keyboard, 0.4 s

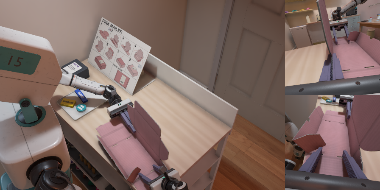R 26 1246 747, -46 58 68, 83 0 56, 66. L -38 1221 966, 54 21 -82, -84 1 -55, 3. Base. Camera 1274, 0 71 70, 100 0 0

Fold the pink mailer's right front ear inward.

R> a26 r3 s8 i1 j1 x40 L> x3
